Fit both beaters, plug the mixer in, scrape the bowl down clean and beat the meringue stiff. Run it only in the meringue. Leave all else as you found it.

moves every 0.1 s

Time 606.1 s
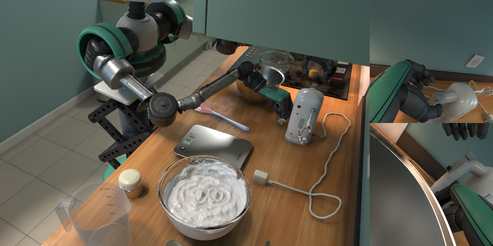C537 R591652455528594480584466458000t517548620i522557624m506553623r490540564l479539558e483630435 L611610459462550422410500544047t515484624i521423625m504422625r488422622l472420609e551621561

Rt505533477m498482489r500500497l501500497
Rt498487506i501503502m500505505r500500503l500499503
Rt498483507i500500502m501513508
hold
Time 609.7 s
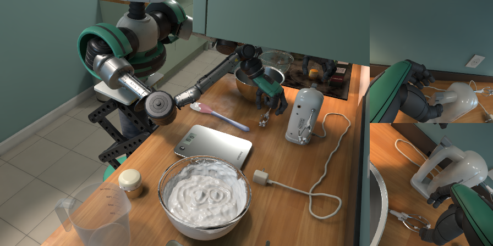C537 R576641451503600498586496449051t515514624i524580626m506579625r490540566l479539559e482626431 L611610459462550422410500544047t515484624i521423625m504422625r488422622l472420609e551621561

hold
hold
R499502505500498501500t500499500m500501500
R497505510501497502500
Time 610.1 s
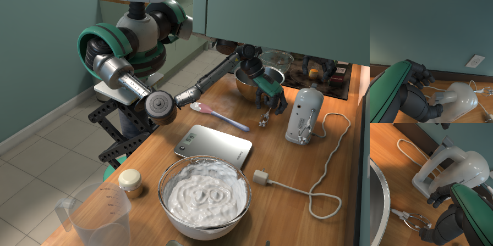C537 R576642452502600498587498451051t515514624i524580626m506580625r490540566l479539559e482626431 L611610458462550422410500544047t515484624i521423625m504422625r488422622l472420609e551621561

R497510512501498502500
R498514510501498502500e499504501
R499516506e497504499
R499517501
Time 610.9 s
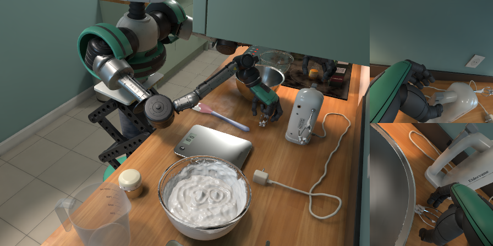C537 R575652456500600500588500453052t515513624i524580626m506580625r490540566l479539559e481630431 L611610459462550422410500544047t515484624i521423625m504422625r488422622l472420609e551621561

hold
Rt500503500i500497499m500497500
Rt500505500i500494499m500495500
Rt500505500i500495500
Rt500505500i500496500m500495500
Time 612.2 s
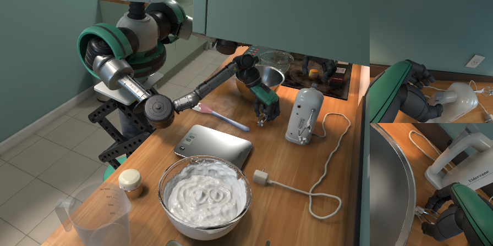C537 R575652456500600500588500453023t515526624i524564625m506564625r490540566l479539559e481630431 L611610459462550422410500544047t515484624i521423625m504422625r488422622l472420609e551621561

Rt500505500i500495500m500495500
Rt499500500i500495500m500495500
Rt500502500i499499500m500499500
Rt502520494i498491497m500493496r500500499l500500499
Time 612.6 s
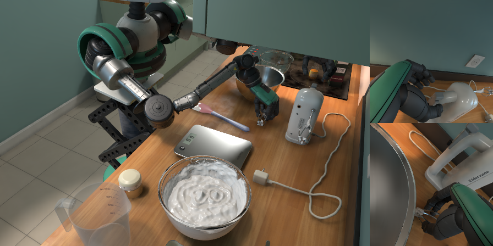C537 R575652456500600500588500453018t515527625i524560626m506560626r490540566l479539559e481630431 L611610459462550422410500544047t515484624i521423625m504422625r488422622l472420609e551621561

Rt505538483i497483493m499485491r500500497l500500497
Rt507546473i496476488m499479487
Rt505533481m499486492r500500497
Rt504527487i496479491m500489496r500500497l501501498
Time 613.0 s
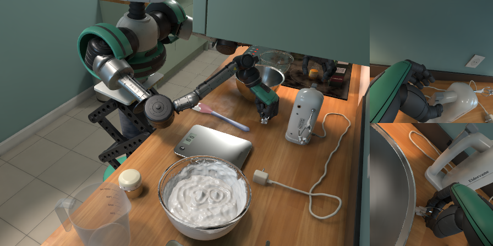C537 R575652456500600500588500453001t514540621i523559625m505553621r490540563l479539557e481630431 L611610459462550422410500544047t515484624i521423625m504422625r488422622l472420609e551621561

Rt504523489i497480491m500491497l501501498
Rr500500497l501501498
Rt506523489r500500497l500500498
hold
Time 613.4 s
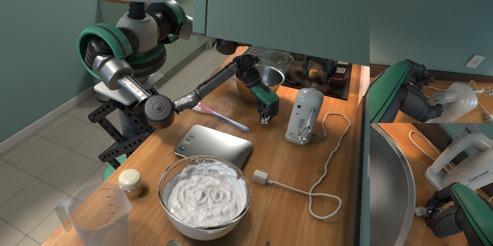C537 R575652456500600500588500452001t514539622i525557624m506553623r490540560l479540554e480630431 L611610458462550422410500544047t515484624i521423625m504422625r488422622l472420609e551621561

Ri495482492m499490494r500501497l500500498
R497498497
R494497490
R491496482t508524489i499480491m500491496r499501499l500501499 L497493496501498499500t500506500i500494500m500494500r500494500l500494500
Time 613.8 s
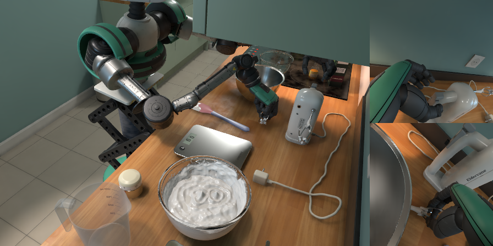C537 R574651454500600500588500453002t512539622i520559625m505552621r490541557l479540552e479630430 L611610459462550422410500544047t515484624i521423625m504422625r488422622l472420609e551621561

R488494477 L491481490504496497500t500511500i500488500m500489500r500488500l501490499
R487486473499500498500 L483469482508494494500t500516500i500484500m500484500r500483500l500487498
R488477470498500494500t505524489i494484493m499490495r500502499 L477460475511491491500t500518500i500482500m500482500r500482500l500486496
R490470468497500491500 L471461468513488489500
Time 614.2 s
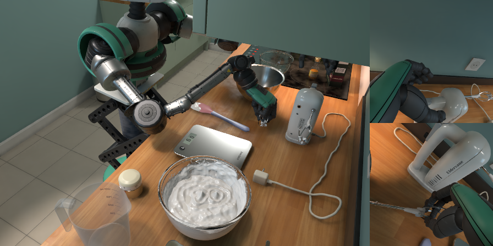C537 R569645443504600498588496452000t515539622i527556624m506552622r490542556l478541551e473629423 L605598452474561425407504536078t515500624i521406626m504406625r488405622l472405607e552614557

R491465467496499488500 L466470463515486488500l500494497
R492464465495499486500t506524489i496482492m499493496 L464487460517485487500e493468465
R492467463494499485500t506526487i497480491 L464506459517485486500e488475462
R492470461494499484500t507530484i496478489m500492495 L469518464515486488500
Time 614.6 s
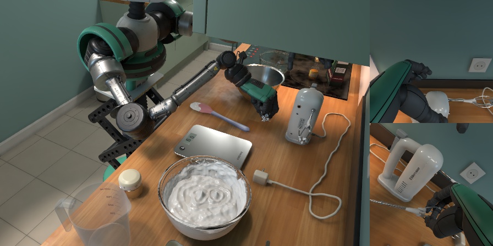C537 R566630427524597491585475455000t514539622i522558624m505550620r490543556l478541551e462627415 L591593436503580439403516517092t515507624i521399625m504399625r488399622l473402605e550601543

R491474458494500483500t507534480i497475487m500490494 L476522473511490491500
R491480456494500483500t509535479i500473486m499489494e460500483 L485517484507494494500
R491486454494499482500t506532482i497476488m498490494l500500499 L494508494
R492491457494498482500t505525488i497479491m499493497l500501499
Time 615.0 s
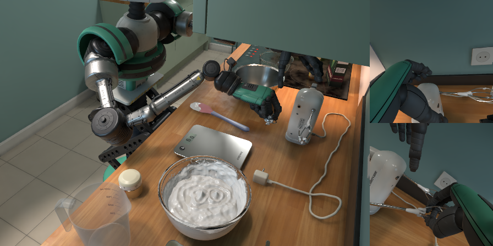C537 R563621407548586482576449459000t515540621i523557624m507550621r490543556l478541551e445627408 L584600428517585450403524509092t515507624i521399625m504399625r488399622l473402605e545600534

R493496464495499485500t505528485i496478489m498491495 L500499501500500500500
R495500476497500490500t506532482i496476488m498489494
R497501489499500495500t507534480i496474486m498488492
Rt507532483i496476488m498489494
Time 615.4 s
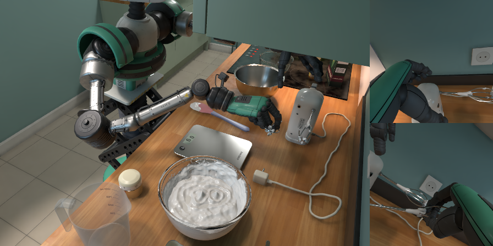C537 R561620396561576478567436463000t515540621i524557624m507550621r490543555l478542550e435628407 L584600428517585450403524509092t515507624i521399625m504399625r488399622l473402605e545600534

Rt505525488i496480491m498492496
Rt505522491i496482492m499494498
hold
R501499500t505522490m498494496
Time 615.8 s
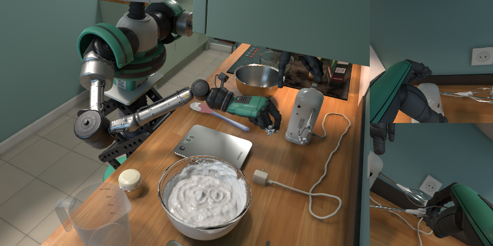C537 R561620396561576478567436463000t514540622i523557624m507551622r490543555l478542550e435628407 L584600428517585450403524509092t515507624i521399625m504399625r488399622l473402605e545600534

R504500499504500499500
R507501498509500498500
R510502498513500498500i498480491m500495498
R512503497515500498500
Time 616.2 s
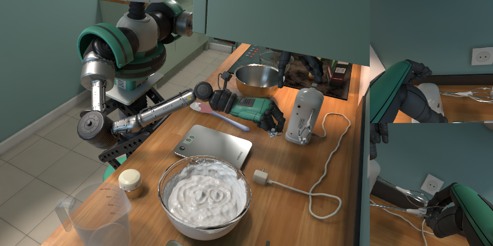C537 R564620396563577487566439456000t514540621i522558624m505550620r490543555l478542550e438629408 L584600428517585450403524509092t515507624i521399625m504399625r488399622l473402605e545600534

R512503496516501497500
R512502496517501497500
R513502498516500497500
R512502500513500498500
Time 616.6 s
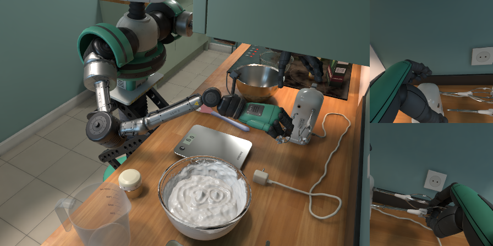C537 R569622395566575506563449441000t513540621i520558625m505550621r490543555l478542550e444631409 L584600428517585450403524509092t515507624i521399625m504399625r488399622l473402605e545600534

R508501502508500499500
R504500504
Rt507521491i499479490m500494497
hold
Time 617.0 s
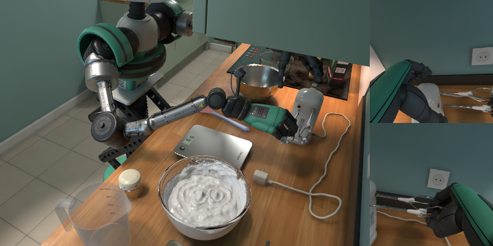C537 R572622396567574511563453438000t514540621i522557624m505550621r490543555l478542550e446632410 L584600428517585450403524509092t515507624i521399625m504399625r488399622l473402605e545600534

hold
Ri492487494
R500499500500501500500
R500499500501502500500
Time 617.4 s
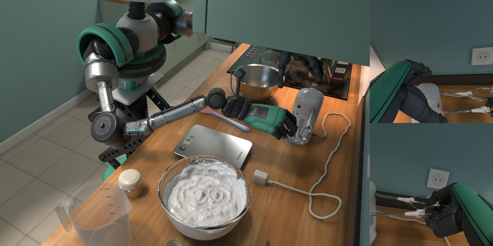C537 R572622396567574511562453438000t514540622i526556624m505549621r490543555l478542550e446632410 L584600428517585450403524509092t515507624i521399625m504399625r488399622l473402605e545600534

R501500501503502501500i494483492
R501500500505504502500
R501500500506505502500t508521491i497480491
R501500499506505502500i500478490e505497500
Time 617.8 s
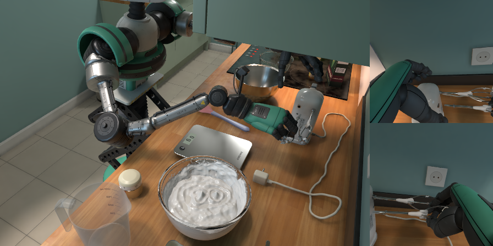C537 R572623396566574512560458431000t511540621i518558624m504550621r490543554l478542550e448632411 L584600428517585450403524509092t515507624i521399625m504399625r488399622l473402605e545600534

R501500499505505503500
R500500500504504503500
R500500501504503502500i496481491
hold
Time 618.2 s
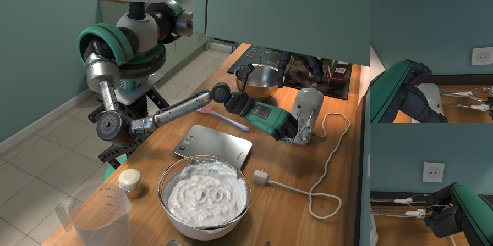C537 R572623396564576514557466425000t516539622i526555624m505549621r490543555l478542550e450631411 L584600428517585450403524509092t515507624i521399625m504399625r488399622l473402605e545600534

R500499500
Rt504522490i492485493m501497498
hold
L501498501499501500500t500496500i500503500m500503500r500502500l500503502
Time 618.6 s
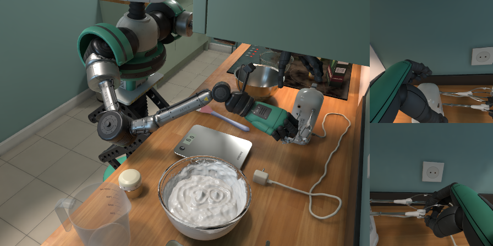C537 R572623396564576514556466425000t514540622i524556624m506549620r490543555l478542550e451631411 L584600428517585450403524509092t515507624i521399625m504399625r488399622l473402605e545600534

R500498500500499499500t507522490i495481491m500496498 L507490508496504503500t500490500i500509500m500508500r500507500l500508503
R500497501501498499500 L515482515491507507500t500487500i500512500m500512500r500511500l500511503
R500497502501497499500 L524483523486511511500t500487500i500511500m500512500r500511500l500508502
R501497504i492485493m499495498 L529493528483514514500t500487500i500511500m500512500r500511500l500508501
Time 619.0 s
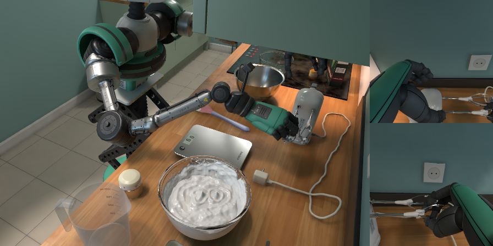C537 R572622396564575516558466426000t516539622i529553623m506549620r490544556l478542550e450631411 L590595433503579439403516516068t515494624i521411625m504411625r488410622l473412609e549602541

R502499504 L531512530482515514500t500494500i500511500m500512500r500511500l500506500e511528538
R503499505 L530530528483515513500t500495500i500505500m500505500r500510500l500506500
R502500504i492483492m499496498 L526543525484513512500t500497500i500505500m500505500r500505500
R502500504 L521548519487510510500t500494500i500505500m500505500r500505500l500505500
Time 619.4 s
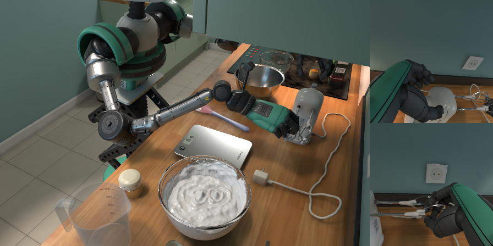C537 R574622398564575516558466426000t515539622i527554623m506549621r490543555l478542550e451631412 L601605444474559424406503535051t515486624i521420626m504420625r488421622l473419609e551616555

R502500504 L513539510491506507500t500491500r500505500l500506500
R502499505 L505526501495504504500t500496500i500505500m500505500r500505500l500506500
R501499505t506528486i490482490m500495497 L498515494t500497500i500505500m500505500r500505500
R501499504t506523489i491483491m500497498 L496510492t500501500i500501500m500501500
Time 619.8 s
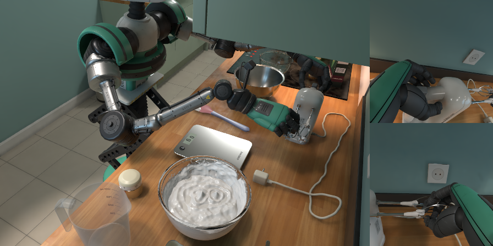C537 R574622399564575517558466426000t516539622i528554623m505548620r490544556l478542550e452631412 L604617446464550421409500541038t515480624i521427626m504427625r488426622l473426609e549624556

L496506492500500500500t501488498i500506499m500503499r500502499l500504500
Rt508525488m500496498 L497504493t502473493i500513497m500507498r500504499l500501500
R500501499500500500500t511528486i498479490m500492496 L498503495t503465488i499519495m500510497r500505499l500504500
Rt512532483i499476488m500490495 L498503496t499507502i500499501m500499501r500500501l500499500
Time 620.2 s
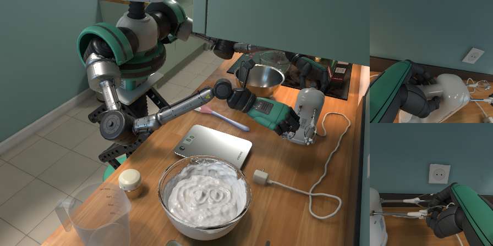C537 R574621400565574518559466427000t512540621i520557624m505550621r490543555l478542550e452631412 L603619443465550421409500541023t516468622i521431625m504431624r488430621l473428609e549625555

Rt512533481i498475487m500489494 Lt499511502r500498500
Rt510533481i496473485m500490494 Lt499512502i500498500l500498500
Rt509531483i496477488m498491495 Lt500507501r500499500
Rt508524489i496480491m499494497 Lt500501500
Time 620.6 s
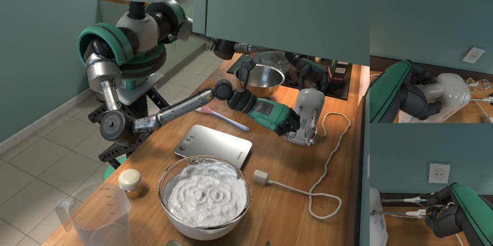C537 R575622400564574517559466426000t515540622i524556624m507549621r490543555l478542550e452631412 L603619443464550421409500541036t515479625i521428625m504429625r488429621l473427609e549625554

Rt508523489m499495497 L498499499t500498500
R500500501t508521490i496482491m498495497 L498499498i500501500
R501500502t508523489i497480490m498493496 L498500497
R502500504t509527486i497478489m498491495 L498500496i501503500
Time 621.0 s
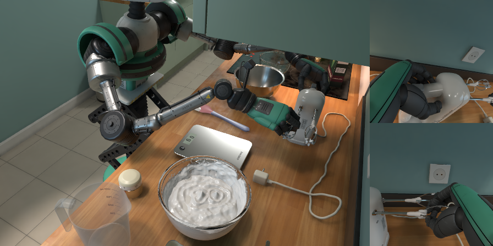C537 R575621401565574517559466426000t513540621i521557624m506550621r490543555l478542550e452631412 L603619442465550421409500541035t515478625i521427625m504429625r488429622l473427609e548625554

R503500505t511531483i498476487m499489494 L497500495
R504500506t511533481i496473485 L495500494
R505500508m502492496 L494500493i501503500
R505501509i495476487 L493500492i501504500l500502500
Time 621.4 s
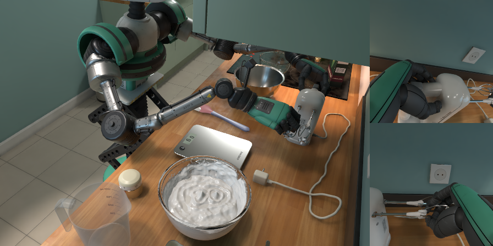C537 R575621401565574517559466426000t513540621i523556623m503549620r490543556l478542550e453632413 L603619442465550421408500540035t514478625i521428625m504429625r488429622l473424609e548625554

R505501510 L492500490l500503500
R506501510 L491500489t502499500l500505500
R507501511t508536478i496480491m502489494 L490500488i501505500
R507501512 L489500487t504498500l500506500
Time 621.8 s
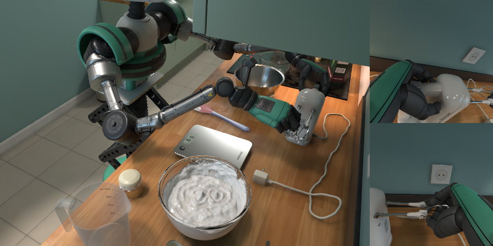C537 R576621403565574517559466426000t512541621i523555623m503549620r490543556l478542550e454632413 L603619441466550421408500540036t512479624i521428625m504429626r488429622l472423609e548624553

R506502511 Ll500507500
Rm499488492 L490500489t505496500i501505500l500507500
Lt506496500i501505500l501508500
R503501507 L492500492t506495500
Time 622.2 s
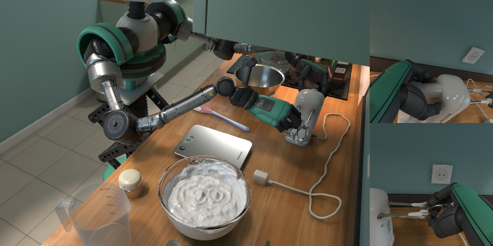C537 R576621403565575517558466426000t510542620i524556624m506551621r490544556l478542550e455632413 L603619440466551421408500540036t512480625i520429626m504429626r488429622l472425609e548624553

R502501504 L494500495t507494500i502505500l501508500
R501501502 L495500498t507493499
R500501500 L497500501t507492499
R499501498 L499499503i501503499
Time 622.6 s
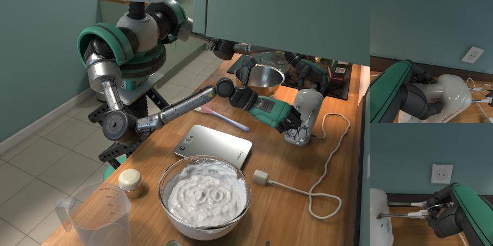C537 R576621403565574517559466426000t511542620i524555624m507551621r490544556l478542550e454632413 L602620441465550421409500541034t516479625i522431626m504429626r488429622l473429609e548625553

R498500496 L501499504t504493499
L501499503t502494499i500502499l499502500
R498499498499501500500 Lt498500500i499500499l499500500
Lt497501500l500496500
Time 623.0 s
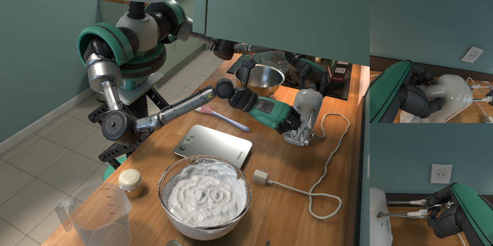C537 R576622402565574517559466427000t511542620i525556624m507551621r490544556l478542550e453632413 L603619442464550421409500541029t519474624i522432625m504429626r488429622l473432609e548625554

L501500501t496501500i499499500l500495500
R500500499 Lt496501500i499498500
Lt498502500
Li500498500
hold
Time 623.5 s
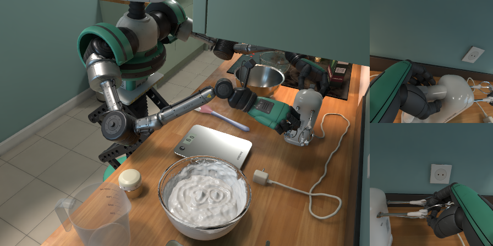C537 R575622402565574517559466427000t511542620i525556624m507551621r490544556l478542550e453632413 L603619442464550421409500541032t515476624i521430625m504429626r488429622l473427609e548625554

Rt506525487i496486494m498491495
R499499499t502508497i499496499m499497499
R498497499t500499500i500501500m501500500
R497496498t501499500m502501500
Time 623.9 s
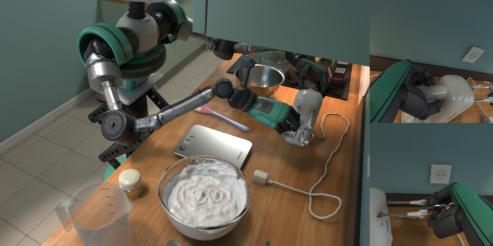C537 R575621402565574517559466427000t511540621i525557624m505551621r490544556l478542550e453632413 L603620442464550421409500541033t515477624i521429625m504429626r488429622l473427609e548625554

R496495498t500499500i500502500m501502500
R496494498t500499500i500502500m501503500
R496494498t501494500i500507500m501509501r500499502l500499501
R496494498t503485502i500514500m501519503r500498504l501498505
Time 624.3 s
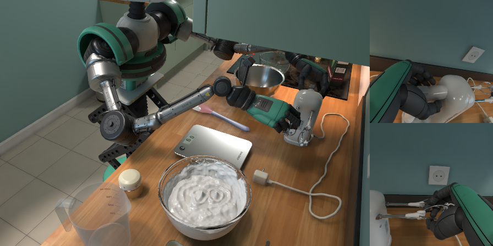C537 R574619401565575517558466426007t511536621i525561624m507555621r490543556l478542550e452631412 L603620442464550421409500541033t515477624i521429625m504429626r488429622l473427609e548625554

R495494498t504481502i499517500m500520503r500498507l500498503 L500498502t500504501i500496501m500497500r500497500l500496500
R495493499t504484503i499511501m499512503r500499504l501498505 L502495507
R494492499t502494501i499502500l500500503 L505491514t500503500r500497500
R492490498t500501501i499498501r500500502l500500503 L509487520i500499500
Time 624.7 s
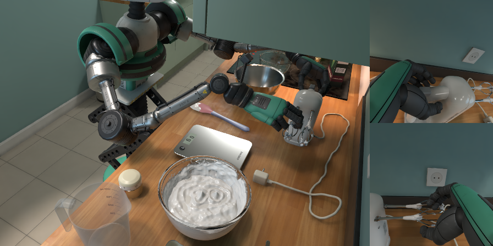C537 R572616400565574517558466426042t515518624i524576625m506573625r490541562l478540556e451630411 L604618445464550421409500541039t515480625i521426626m504426626r488426622l473423609e549625556

R487488496t500499500i500501500m500503500l500500503 L510483524t500502500i500499500m500498500r500498500l500499500
R476486492500501502500t500496500i500505500m500506500r500500502l500500502 L507479525501500499500t500507500i500493500m500493500r500493500l500494500e506491517
R464487488500502505500t500495500i500505500r500500502 L501474524504499498500t500510500i500490500m500490500r500490500l500493500
R455493483500503508500l501500501e467486487 L490462521509498496500
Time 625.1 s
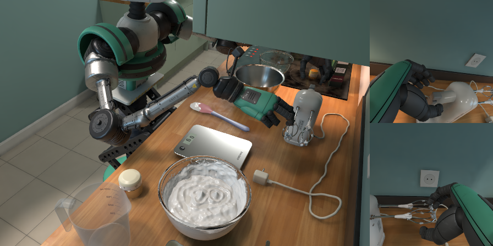C537 R562611396562577515558467425047t515516624i524578625m506578625r490541564l478540558e444627408 L607609456466553422408500540051t515486625i521420626m504420626r488419622l473418609e551621563

R450499479500503510500e462484488 L480453519513497493500l500496500
R448501477500504511500r500499501e460483490 L474451521515496492500l500497500
R449502477500504511500l500499501 L472456525517495492500
R449502477500504511500r500499501 L472463532518495491500l500499500
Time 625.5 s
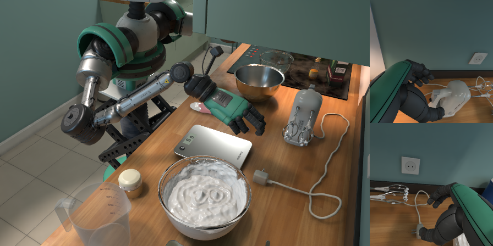C537 R539611387551585512558476422050t515514624i524579625m506579625r490540565l479540559e427620404 L598590466478571434406503535060t515490624i521416626m504416626r488415622l473414609e554608568

R449502477500504511500 L473470538519495491500
R448502476500504512500 L474481544521495490500
R449502477500504511500 L476490546521496490500
R454502480500503510500e453446509 L482500544519496492500
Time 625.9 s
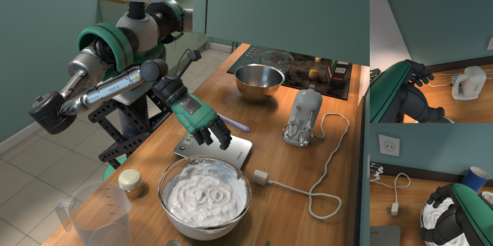C537 R517612377538592509556485419050t515514624i524579625m506579625r490540566l478539560e408608404 L588582485495590456404509528060t515491624i521416626m504416626r488415622l473413609e555599576

R459501482500503510500e457433516 L487507541517496493500
R458500481499504510500e467437521 L491515540517496492500
R453500479499504510500 L494523542519496491500
R449501478500504510500 L497527539518496492500
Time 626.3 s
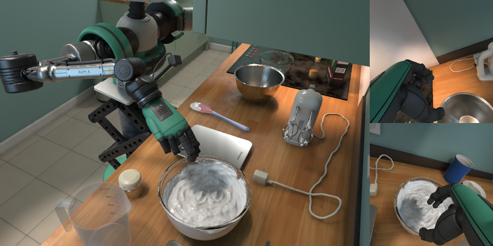C537 R498613369524597506554492416050t515514624i524579625m506579625r490540566l478539560e392582413 L584588504510598480404515524060t515491624i521416626m504416626r488415622l473413609e553598587

R449501477500504510500 L499525531515496494500e493501525
R454502479500504510500 L500518520510498496500e495501516
R462502482500503509500 L501508509505499499500e498501506
R475502488500502506500
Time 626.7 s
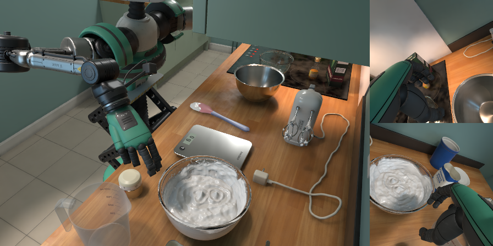C537 R477614361511599506550499413050t515514624i524579625m506579625r490540566l478539560e385574421 L584596514517598496404518523060t515491624i521416626m504416626r488415622l473413609e551599595

R490499495
R498500499
hold
hold
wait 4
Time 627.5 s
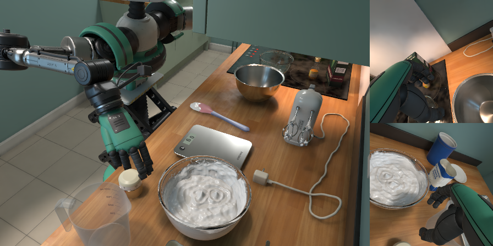C537 R475614359509599505549500413050t515514624i524579625m506579625r490540566l478539560e385573421 L585596514517599496404517523060t515491624i521416626m504416626r488415622l473413609e551599594

B500499503
B499496513
R500500500 B497492527
B496488540
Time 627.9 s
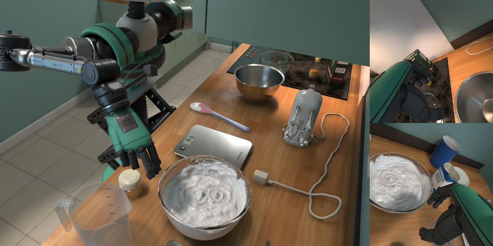C537 R480614359509599506552500415050t515514624i524579625m506579625r490540566l478539560e388573418 L584596519517599497403517519060t515491624i521416626m504416626r488415622l473413609e547599597

B496485551
B496482561
B495480569
B494479573
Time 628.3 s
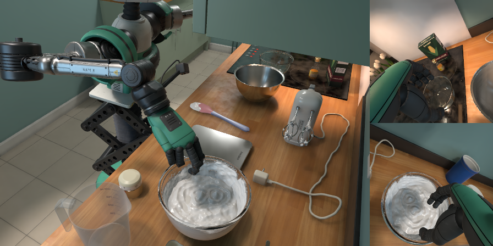C537 R505614363508599507567500425050t515514624i524579625m506579625r490540566l478539560e403573404 L578596538517599500401517501060t515491624i521416626m504416626r488415622l473413609e528599609

R500500500 B494478574
B495478573
B495480569
B495482561
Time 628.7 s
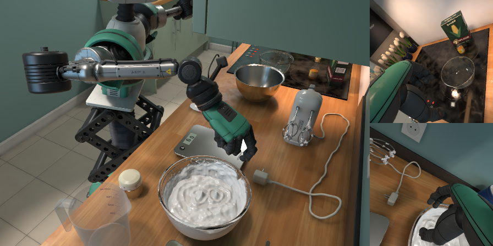C537 R533614372506599509581500442050t515514624i524579625m506579625r490540566l478539560e425574390 L567596559517599503404517480060t515491624i521416626m504416626r488415622l473413609e503599618

B496485551
B497488541
B498492528
B499496513
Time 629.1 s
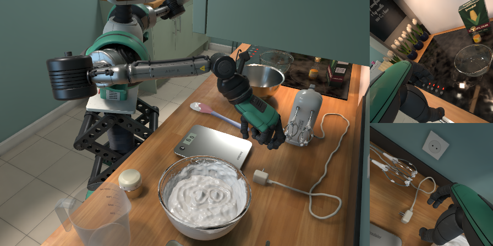C537 R549614381505599509588500453050t515514624i524579625m506579625r490540566l478539560e439574385 L558596570516599505407517468060t515491624i521416626m504416626r488415622l473413609e487599621

hold
hold
hold
hold
